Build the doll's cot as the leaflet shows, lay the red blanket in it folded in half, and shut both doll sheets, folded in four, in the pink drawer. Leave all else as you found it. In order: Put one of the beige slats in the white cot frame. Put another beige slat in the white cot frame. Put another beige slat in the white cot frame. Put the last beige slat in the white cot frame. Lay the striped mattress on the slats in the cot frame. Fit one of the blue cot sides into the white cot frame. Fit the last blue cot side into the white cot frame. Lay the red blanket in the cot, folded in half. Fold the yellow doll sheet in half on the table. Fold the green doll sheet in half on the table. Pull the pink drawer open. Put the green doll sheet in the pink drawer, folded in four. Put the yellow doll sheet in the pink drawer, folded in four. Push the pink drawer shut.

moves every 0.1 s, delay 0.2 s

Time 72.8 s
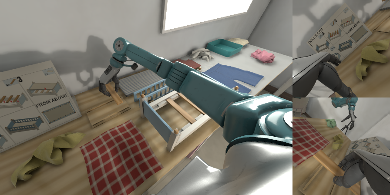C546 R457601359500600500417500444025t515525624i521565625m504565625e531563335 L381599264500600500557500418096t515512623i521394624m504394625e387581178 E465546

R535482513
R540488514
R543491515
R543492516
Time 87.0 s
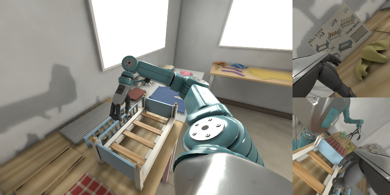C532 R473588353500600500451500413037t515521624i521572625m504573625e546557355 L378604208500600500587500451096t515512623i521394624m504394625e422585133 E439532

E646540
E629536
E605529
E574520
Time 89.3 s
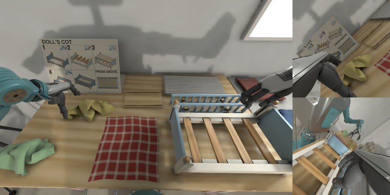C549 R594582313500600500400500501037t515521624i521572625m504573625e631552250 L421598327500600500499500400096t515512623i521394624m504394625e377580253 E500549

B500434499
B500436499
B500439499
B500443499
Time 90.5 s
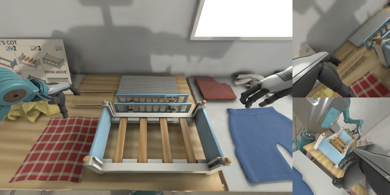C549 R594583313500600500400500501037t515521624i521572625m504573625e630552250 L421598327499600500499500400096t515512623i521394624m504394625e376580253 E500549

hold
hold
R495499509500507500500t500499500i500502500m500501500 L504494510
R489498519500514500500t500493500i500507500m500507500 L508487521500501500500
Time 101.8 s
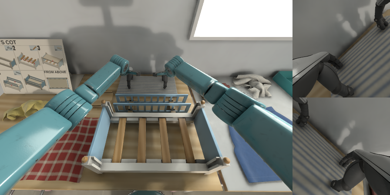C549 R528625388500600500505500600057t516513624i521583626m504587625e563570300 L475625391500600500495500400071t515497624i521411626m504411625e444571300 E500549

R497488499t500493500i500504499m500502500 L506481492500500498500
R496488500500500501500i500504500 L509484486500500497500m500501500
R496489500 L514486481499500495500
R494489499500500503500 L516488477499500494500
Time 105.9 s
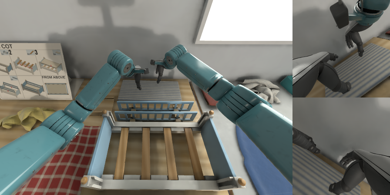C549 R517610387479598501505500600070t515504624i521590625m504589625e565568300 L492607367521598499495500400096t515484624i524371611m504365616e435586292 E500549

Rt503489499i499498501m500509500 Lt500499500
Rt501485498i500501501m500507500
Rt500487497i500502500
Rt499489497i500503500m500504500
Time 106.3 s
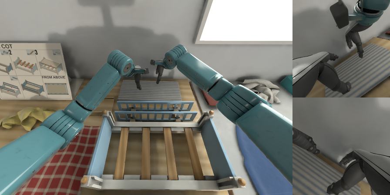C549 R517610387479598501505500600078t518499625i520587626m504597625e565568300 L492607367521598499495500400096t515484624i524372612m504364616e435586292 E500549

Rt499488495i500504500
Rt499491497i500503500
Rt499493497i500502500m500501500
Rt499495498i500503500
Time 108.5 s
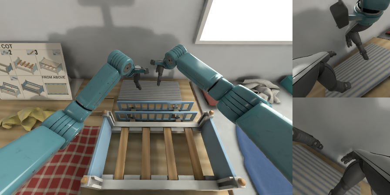C549 R517610387479598501505500600096t516474617i521602625m504604625e565568300 L492607367521598499495500400096t515484624i526360601m504347603e435586292 E500549

Ri500503499 Lt502500500
Ri500499501 Lt502500500
Ri500497501 Lt502500500
Ri501500500 Lt503500500
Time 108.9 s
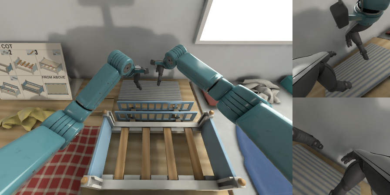C549 R517610387479598501505500600096t516474616i521603625m504604625e565568300 L492607367521598499495500400096t517484624i526360601m504347602e435586292 E500549

Rt501495497i500502499 Lt503501500
Rt501496498i500504499 Lt502502501
Ri500504499 Lt501503501
Rt501498499
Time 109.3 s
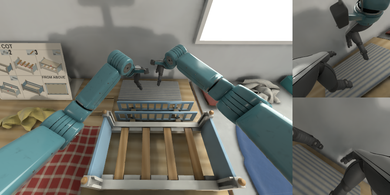C549 R517610387479598501505500600096t516473616i521599626m504604625e565568300 L492607367521598499495500400096t520485625i526360601m504347602e435586292 E500549

Lt499502500
Lt500501500
hold
hold
Lt500501500
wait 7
Lt500501500
hold
hold
hold
hold
hold
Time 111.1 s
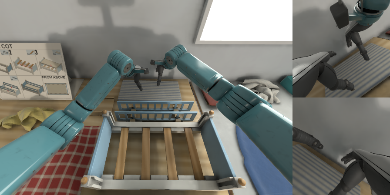C549 R517610387479598501505500600096t518469614i521603625m504604625e565568300 L492607367521598499495500400096t521490625i526360601m504347602e435586292 E500549

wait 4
Lt501490501
Lt501500500
Lt500501500
Lt499505500
Lt499503500
Lt500501500
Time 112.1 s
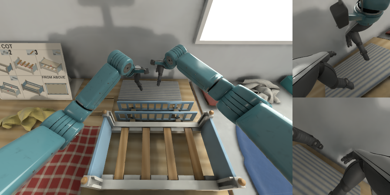C549 R517610387479598501505500600096t518469614i521603625m504604625e565568300 L492607367521598499495500400096t522488626i526360601m504347602e435586292 E500549

Lt500499500
Lt500501500
Lt500503500
Lt500504500
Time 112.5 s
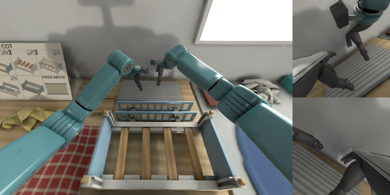C549 R517610387479598501505500600096t518469614i521603625m504604625e565568300 L492607367521598499495500400096t521490626i526360601m504347602e435586292 E500549

Lt499504500
Lt498504501
Lt497504500
R498503501 L502504498t494504500
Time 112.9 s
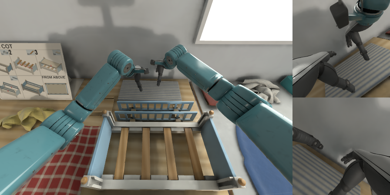C549 R517610387479598501505500600096t518469614i521603625m504604625e565568300 L492607367521598499495500400096t521494626i526360601m504347602e435586292 E500549

R495507503498500500500 L504510493t494503499
R493511504 L506515490499500500500
R493511504498500500500 L507516489t498500499
R495512503498500500500 L507516490t499500500
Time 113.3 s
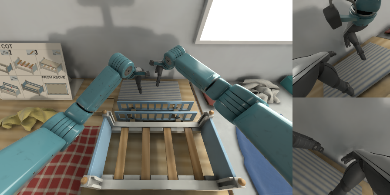C549 R516612387479598499505502600096t518469614i521603625m504604625e563568300 L493609365521598499495500400096t514499626i526360601m504347602e435587291 E500549

R496511502 L506517491t500501500
R498511501 L504517493499500500500t500501500
R499511501500500500500 L503516496
R500512501 L502520496t500499500
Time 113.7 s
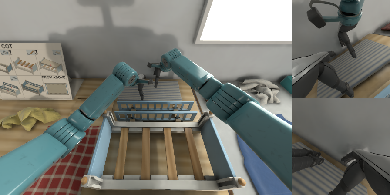C549 R514617388479598497505504600096t518469614i521603625m504604625e557567301 L495616361521598498495499400096t513499626i526360601m504347602e435591288 E500549

R500500500 L500500500500500500500t500499500
hold
L500501500
L500502500t500501500
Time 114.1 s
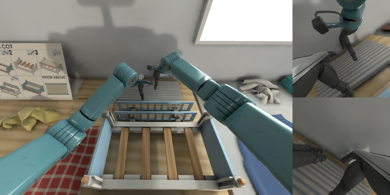C549 R514620388479598497505504600096t518469614i521603625m504604625e556568301 L496616362521598499495501400096t513499626i526360601m504347602e436592287 E500549

hold
L500500501500500500500
Lt499500500e495496503
Lt500499500e491493505
R500500501 Le490492506
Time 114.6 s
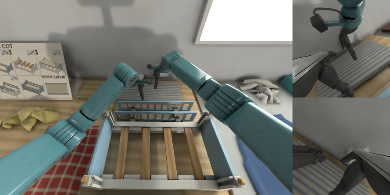C549 R514618388479598497505504600096t518469614i521603625m504604625e556568301 L496615362521598500495501400096t513500626i526360601m504347602e436591287 E500549

L500500499
hold
hold
Lt500501500
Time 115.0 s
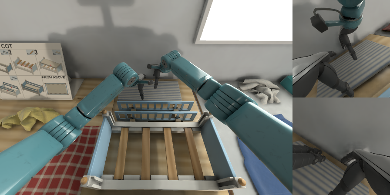C549 R514618388479598497505504600096t518469614i521603625m504604625e556567301 L496615362521598500495501400096t513499626i526360601m504347602e432589289 E500549

L500500500
Le494494504
Lt499500500e485484510
Lt500499500e481477513
Le482475513
Le484473513
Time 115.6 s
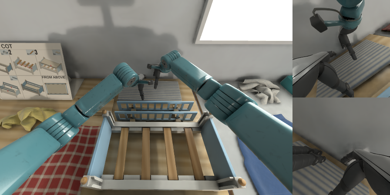C549 R514618388479598497505504600096t518469614i521603625m504604625e556567300 L496615362521598500495501400096t513500626i526360601m504347602e430586291 E500549

Le487472512
Le489471511
Lt500501500e491471510
Le494470510
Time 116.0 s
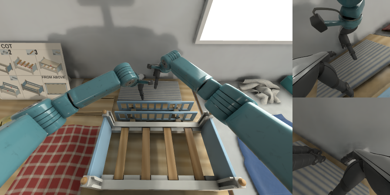C549 R514618388479598497505504600096t518469614i521603625m504604625e556567300 L496615362521598500495501400096t513499626i526360601m504347602e423575296 E500549

Le496469509
Le498477506
Lt500499500
L500500500
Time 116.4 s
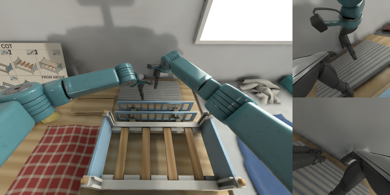C549 R514618388479598497505504600096t518469614i521603625m504604625e556567300 L496615362521598500495501400096t513500626i526360601m504347602e420562301 E500549

hold
hold
Lt502509499
Lt500504499
Lt499489502
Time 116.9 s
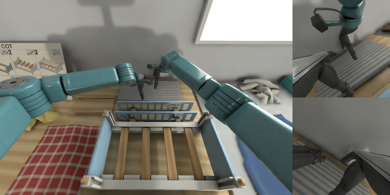C549 R514618388479598497505504600096t518469614i521603625m504604625e556567300 L496615362521598500495501400096t513499626i526360601m504347602e420560301 E500549

Lt499477502
Lt499480502
Lt500488500
Lt500496500
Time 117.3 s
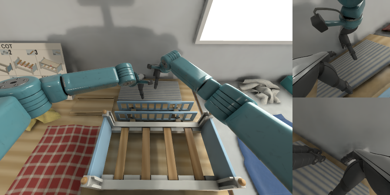C549 R514618388479598497505504600096t518469614i521603625m504604625e556567300 L496615362521598500495501400096t513489627i526360601m504347602e420560301 E500549

Lt500499500
Lt500502500
Lt500502500
hold
Lt500502500
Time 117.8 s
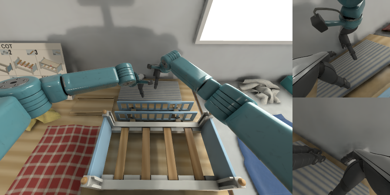C549 R514618388479598497505504600096t518469614i521603625m504604625e556567300 L496615362521598500495501400096t513482627i526360601m504347602e420560301 E500549

hold
hold
hold
hold
hold
Lt500499500
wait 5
R500503500 L501504499
R500505500 L501507498
R500506500 L502509497499500500500
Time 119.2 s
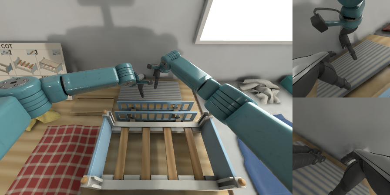C549 R514618388479598497505504600096t518469614i521603625m504604625e556567300 L496615362521598500495501400096t513484627i526360601m504347602e420560301 E500549

R500506500 L502509497
R500506500 L502510497499500501500
R500506500 L501510498
R499505500 L500510499
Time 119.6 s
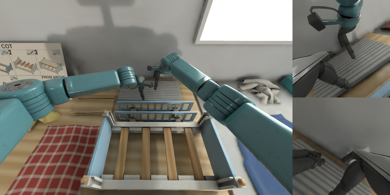C549 R514621388479598497505504600096t518469614i521603625m504604625e555568300 L496619360521598499495500400096t513484627i526360601m504347602e421562301 E500549

R500505500 L500509500
R500503500 L500506500
hold
hold
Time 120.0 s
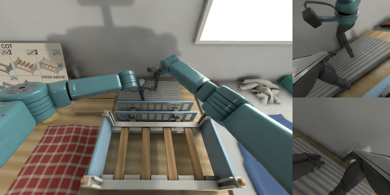C549 R514623388479598497505504600096t518469614i521603625m504604625e554568300 L497623360520598498495499400096t513484627i526360601m504347602e422564301 E500549

hold
R500503500 L500503500
R500506500 L500505500
R500508500 L500506500
R500507500 L500506500
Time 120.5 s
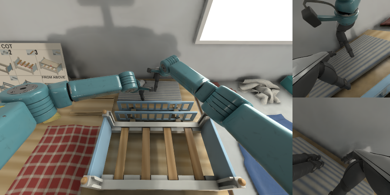C549 R514624388479598497505504600096t518469614i521603625m504604625e554569300 L496624360520598498495499400096t513484627i526360601m504347602e422564300 E500549

R500507500 L500506500
R500507500 L500506500
L500505501
L500504502
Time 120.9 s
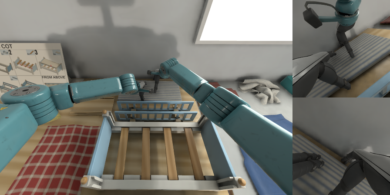C549 R514627388479598497505504600096t518469614i521603625m504604625e553569300 L497627360520598498495499400096t513484627i526360601m504347602e422566300 E500549

L500502502
L500500502
hold
hold
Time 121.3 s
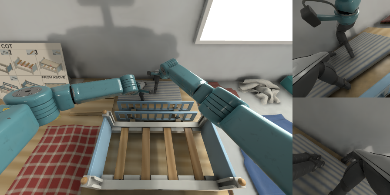C549 R514628388479598497505504600096t518469614i521603625m504604625e552569299 L497628361520598498495499400096t513484627i526360601m504347602e423567300 E500549

L500500501t500501500
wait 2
Rt504499500i501504499m500491501
Ri501502500 Lt500499500
Rt505499499i501502499m500491500
Rm500491500
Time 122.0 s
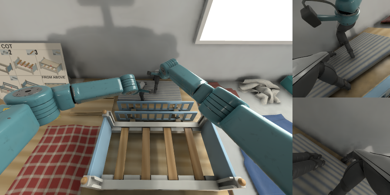C549 R514628388479598497505504600096t518469614i521604625m504602625e552569299 L497628361520598498495499400096t513485627i526360601m504347602e423567300 E500549

Ri500496501m500491500 Lt502505500
Rt502498499i500494502m500491500
Rm500491500
Ri500497501m501491499 Lt504501500
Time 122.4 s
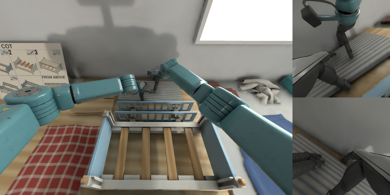C549 R514628388479598497505504600096t523469614i522605624m504594626e552569299 L497628361520598498495499400096t512485627i526360601m504347602e423567300 E500549

Rt499499500i500499500m501491499 Lt505499500
Ri500501500
Rt498498499i499500500m501493499
hold
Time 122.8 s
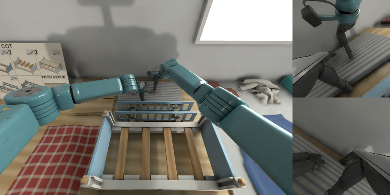C549 R514628388479598497505504600096t525469614i522599626m504587626e552569299 L496628361520598498495499400096t514492627i526360601m504347602e423567300 E500549

Rt497494496i500502499m501494499
Ri500502499m500495499 Lt503496501
Rt499496498i501500500m500496499
Rt501499499i500497500m499497499 Lt503496501
